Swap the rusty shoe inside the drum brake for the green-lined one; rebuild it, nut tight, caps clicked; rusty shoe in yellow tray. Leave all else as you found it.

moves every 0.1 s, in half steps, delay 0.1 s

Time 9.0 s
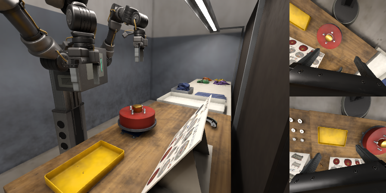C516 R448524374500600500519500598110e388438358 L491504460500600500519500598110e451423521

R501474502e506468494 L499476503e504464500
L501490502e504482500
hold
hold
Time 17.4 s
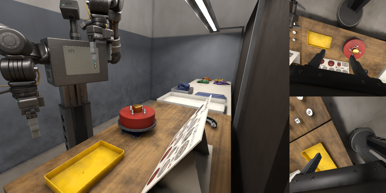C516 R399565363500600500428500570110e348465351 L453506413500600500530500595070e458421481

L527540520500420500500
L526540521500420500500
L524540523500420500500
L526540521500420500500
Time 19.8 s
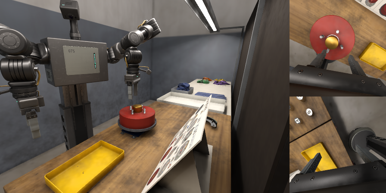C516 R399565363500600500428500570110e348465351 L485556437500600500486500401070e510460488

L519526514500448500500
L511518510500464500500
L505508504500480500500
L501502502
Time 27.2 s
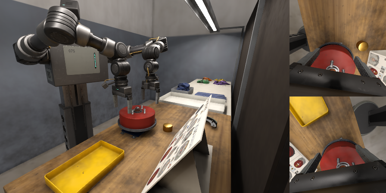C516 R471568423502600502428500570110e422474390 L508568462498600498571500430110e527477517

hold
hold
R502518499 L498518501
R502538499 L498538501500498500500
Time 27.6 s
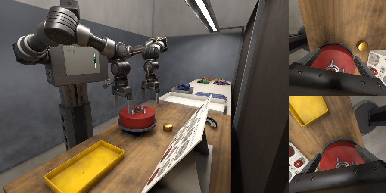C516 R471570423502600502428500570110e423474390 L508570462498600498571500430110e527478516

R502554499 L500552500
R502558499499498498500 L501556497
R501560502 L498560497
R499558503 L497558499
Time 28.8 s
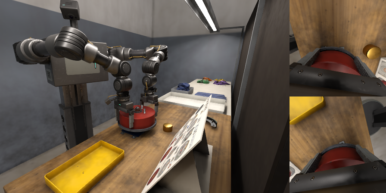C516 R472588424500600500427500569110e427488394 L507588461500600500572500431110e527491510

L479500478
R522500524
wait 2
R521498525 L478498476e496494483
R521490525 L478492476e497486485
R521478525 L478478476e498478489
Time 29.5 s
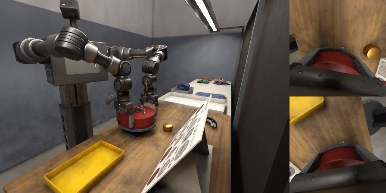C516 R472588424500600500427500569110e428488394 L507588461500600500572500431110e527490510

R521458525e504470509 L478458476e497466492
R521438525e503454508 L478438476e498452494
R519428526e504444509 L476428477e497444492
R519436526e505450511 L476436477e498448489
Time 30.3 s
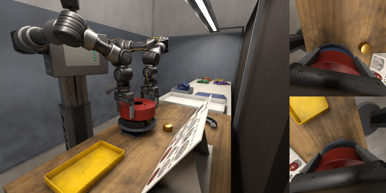C516 R472573424500600500427500568110e428473394 L507572461499600501573501431110e527476510

R516436528e504450509 L474436479e498446489
R516434525e504448509 L473436477e499446491
R516438525e504450509 L475438476e499448491
R518448524e506458510 L476448477e497456492
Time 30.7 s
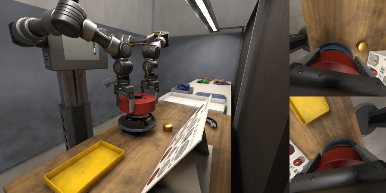C516 R472565424500600500427500568110e428464394 L507564460499600501573501431110e527466510

R517462527 L476464477e499468491
R517476527
L476482477
hold
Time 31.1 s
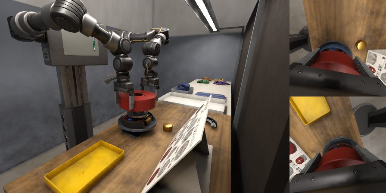C516 R472563424500600501427499568110e428462394 L507562461499600501573501431110e527464509

hold
hold
B500500501
B503500507
B507500517
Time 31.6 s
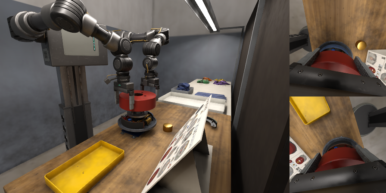C516 R473563424500600501427500568110e429461394 L507562461500600501573501432110e527463510

B511500528
R523480528 L481484479 B514501539
B518501549
R521480532 L481482481 B521501557
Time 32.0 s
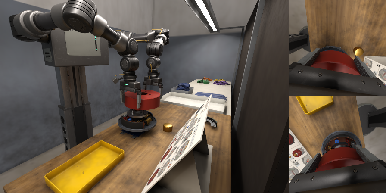C516 R487563432500600501419500558110e444461397 L517562473499600501581501442110e530463522

R518480531504502495500 B524501563
L479480478492502503500 B527502571
R512478530 B529502577
B530502579
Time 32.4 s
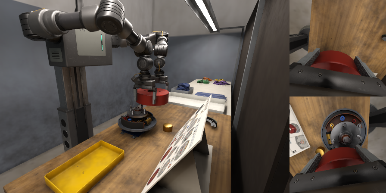C516 R508563450500600500408500539110e472461406 L528562497499600501592501461110e530463547

B530502580
B531502581
B531502580
B529502578
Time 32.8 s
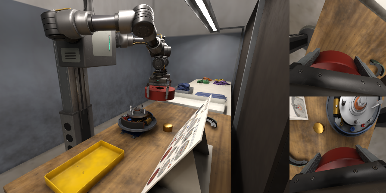C516 R526563475500600500401500516110e502461423 L535562525499600500599501483110e525463573

B527502574
B526502569
B524502561
B521502553
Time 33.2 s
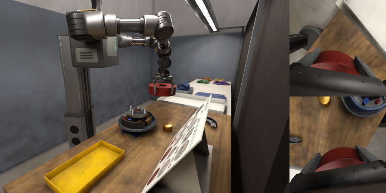C516 R535563496500600500400500498110e524461444 L535562546499600500600501501110e515463595

R493480526 L498480463 B517501543
B513501533
L497478459 B509501524
L498478461 B505501513
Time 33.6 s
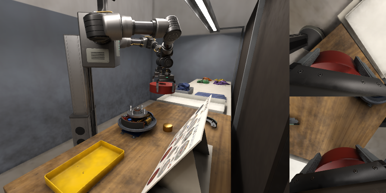C516 R540563509500600500401499487110e533461456 L533563559499600500599501512110e509464606

R489478524 L501478461
hold
hold
hold
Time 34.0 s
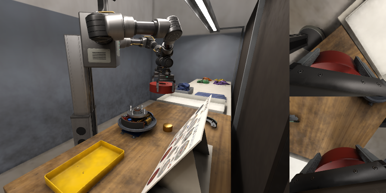C516 R539563509500600500401500487110e534461456 L533562559499600500599501512110e508464606

hold
hold
R491482530 L502482466
R491490530e497504507 L502490466e505504492
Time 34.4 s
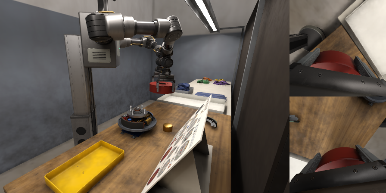C516 R540563509500600500401500487110e534461456 L533562559499600500599501512110e508464606

R490502528e497516507 L502502466e503516493
R491516530e495530508 L502516466e504530495
R493526530e495538508 L503528467e505538492
R493536530e497548509 L503538467e505548492
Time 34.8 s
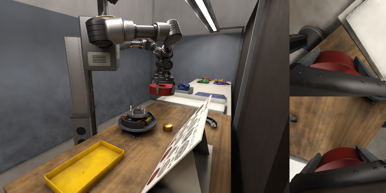C516 R539569509500600500401500487110e534468456 L533569559499600500599501512110e508470606

R491538530e497550509 L503540467e505550492
R491536530e497546509 L502536466e505546492
R491528530e495542508 L502528466e505540492
R491528530e497542507 L502528466e505542492
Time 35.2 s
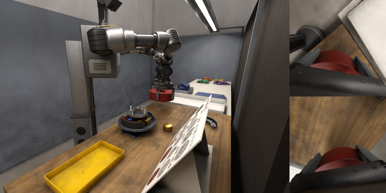C516 R540581509500600500401500487110e534479456 L533581559499600500599501513110e509481606

R491526530e497540507 L503526467e505540492
R491526530e495538508 L503526467e505538492
R491526530e495538508 L503526467e505538492
R491528530e497542507 L503528467e505540492
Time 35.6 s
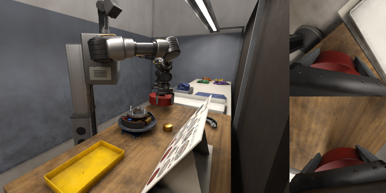C516 R539590509500600500401500487110e534489456 L533590559499600500599501512110e509491606

R491524530e497540507 L503524467e505538492
R491520530e497534507 L503520467e505534492
R491518530e495530508 L503518467e505532492
R491518530e495532508 L502518466e503532493
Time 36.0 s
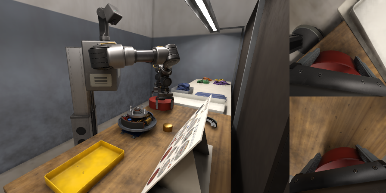C516 R539599509500600500401500487110e534498456 L533599559499600500599501512110e509500606

R491512530e496528505 L503512467e504530495
R493500530e497516507 L503500467e503516493
R493494530507504500500
hold
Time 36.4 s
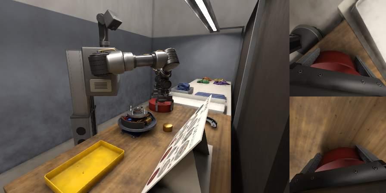C516 R539602509500600500401500487110e534502456 L533602559499600500599501512110e508504606

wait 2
R494494523 L503494475
R494494513 L501494483
R495494503 L500494493
R497494492 L498494504
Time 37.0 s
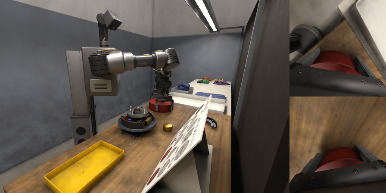C516 R539602509500600501401500487110e534502455 L533602559499600499599501512110e508504607

R500494486 L498494511
R503492482 L496492517
R501478490 L498476511
R501458494 L500454504
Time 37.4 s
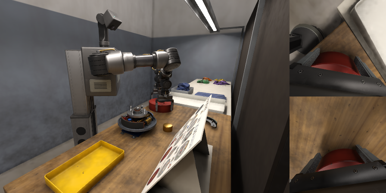C516 R539601506500600503401500489110e536500451 L533600561500600497599500511110e505503610

R501430497 L500422500500502500500
R498412494e493432485 L499404498500506500500
R500402478 L499400491500526500500
R503406457 L500414486501550502460e495426482
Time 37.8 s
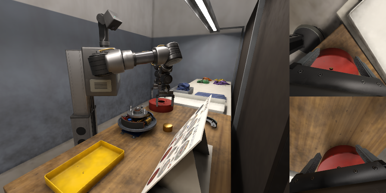C516 R539584505500600503401501489110e535488447 L533582561500600497600500504110e502492611

R508426431498500501500 L503444482501568502460e503438475
R511448407 L505472478501578502460e508462476
R512466397 L503490479500580500460e510484479
R513470394498500501500 L503494479500580500460e512486478
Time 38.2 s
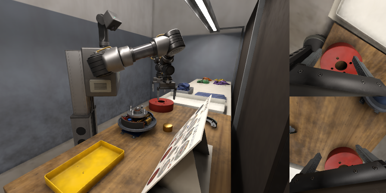C516 R541572491500600503401500489110e535478430 L533575558498600498592501461083e503483606

R513474394 L503494482500580500460
R512472393497500499500 L501494480500582500500
R512474393 L501494480500582500500
R513474394e478476407 L501494480499580498500
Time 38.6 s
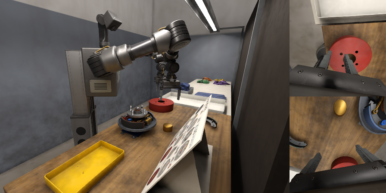C516 R543566467501600502401501489110e533474409 L533573553497600499550501414036e506481602

R511476403498500501500 L503494482499580498500
R510478413 L501494480500582500500
R507484434 L501494480500582500500e509482473
R506488453498500501500 L504492481499582498500e507480474
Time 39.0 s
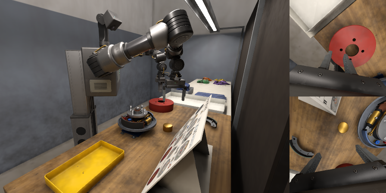C516 R545562450500600502401500489110e528471392 L534572550497600500503500400036e508478598

R502494477 L504492481499580498500
R500496493 L503494482499580498500
L503496482500582500500
L501494480500582500500
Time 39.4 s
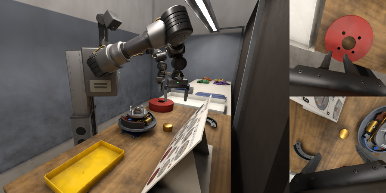C516 R545561446500600501401500489110e527471390 L535571545498600501443500418036e509475593

L503492479500582500500e505482478
L503492479497580499500e502482477
L501494480498580501500
L501494480498582501500
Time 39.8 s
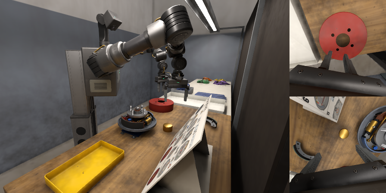C516 R545561446500600501401500489110e527471390 L535570541499600501408499462036e510472589

L504492481499582498500
L503494479499582498500
L500494478500582500500
L501494480498580501500
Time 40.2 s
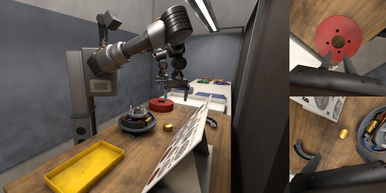C516 R546561446500600501401500489110e527471390 L536569537500600501401500511036e511470585

L503494482498574501500e501484480
L502496484498568501500
L501496487500554500500
L501496490500538500500
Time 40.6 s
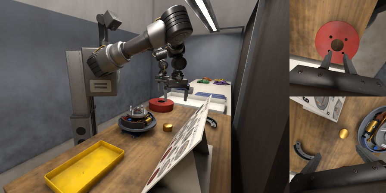C516 R546561446500600501401500489110e527471390 L536568534500600500421500561036e511468581

L501498494500520500500
R500500500
hold
hold
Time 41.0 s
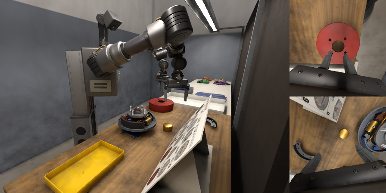C516 R546561446500600501401500489110e527471390 L536567533500600500427499568036e511467581

B500500497
B497500490
B493500480
L497498495 B488500471
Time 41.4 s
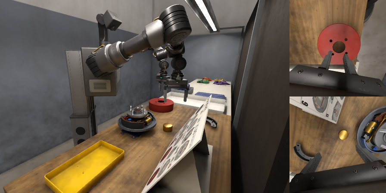C516 R543561442499600501400500492110e522471387 L537568529499600500429500570036e513467577

R494498494 B485500463
R495498496 B482501455
B479501448
R500500500 L500500500 B476501440
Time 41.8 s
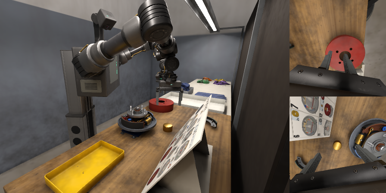C516 R527561423500600501400500507110e499471372 L534567510500600500440499580036e518467562

L499498498 B474501436
B472501430
R496498498 B471501427
B471501425
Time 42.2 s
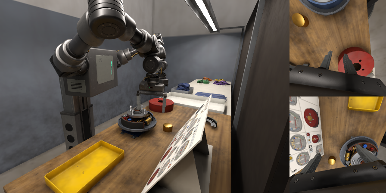C516 R500561402500600501404500528110e461471358 L525567485500600501459499591036e521467539

B471502423
B471502423
B473501428
L500500500 B474501432
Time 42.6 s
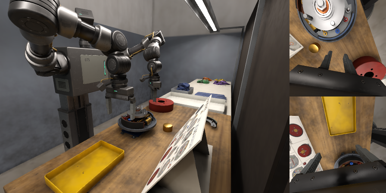C516 R466561386501600501413500550110e418471352 L510567461500600501481499598036e519467515

B476501436
B479501442
B481501449
R503500501 B484500457
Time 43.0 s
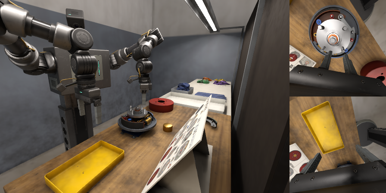C516 R438561380501600501424500565110e385471355 L495567446500600501499499600036e513467497

R504500502 L501500502 B489500468
R505500504498500501500 B493500476
L507502503 B496500486
R504500500
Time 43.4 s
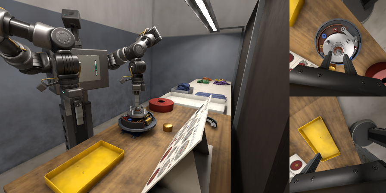C516 R428561379500600500428500570110e374471358 L489567441500600501506499600036e510467491

hold
hold
L498500501
hold
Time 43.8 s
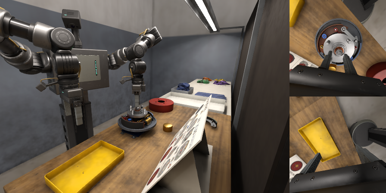C516 R428561379500600500428500570110e374471358 L489567441500600501506499600036e510467491

hold
hold
hold
L498496501
L497492502498498501500
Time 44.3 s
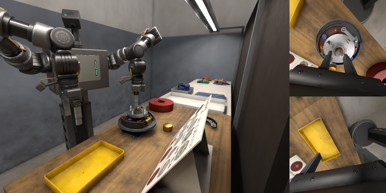C516 R428561378500600500428500570110e373471358 L489567441500600500506500600036e510467490

hold
hold
hold
hold
L501502502500512500500
